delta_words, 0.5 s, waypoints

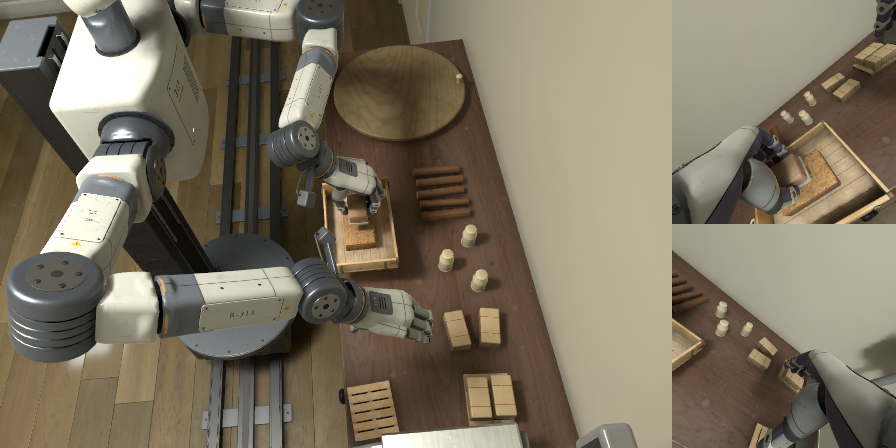R 16 873 347, 0 100 0, 100 0 9, 96, tips 15 -12 123, 21 105 124, 4 107 126, -13 107 121, -28 104 102. L -32 903 608, 0 100 0, -100 0 -5, 33, tips 15 -21 125, 21 -69 126, 4 -69 125, -12 -68 122, -28 -65 109. Base. Camera 1861, -7 84 53, 100 9 0

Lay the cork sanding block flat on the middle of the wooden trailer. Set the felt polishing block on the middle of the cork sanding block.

Rt500500500i500500500m500500500r500499500l500500500 L left 1 down 26 close 15t499489498i500507499m500502499r500501499l500500500 B500500500
